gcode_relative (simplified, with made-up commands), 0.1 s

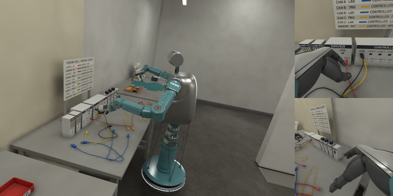R 517 -401 233, -23 63 -74, 94 35 0, 96, tips 15 -12 123, 21 106 124, 4 106 125. L 550 401 113, 26 -57 -78, -91 -41 0, 15, tips 15 -26 125, 15 -68 125, 7 -43 74. Base. Camera 22 1563 694, 16 -94 -31, -97 -22 14

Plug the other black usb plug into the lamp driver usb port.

T2 G91 G1 X-4.5 Y4.6 Z-3.0 A0.6 B0.2 C-3.8 S15.3
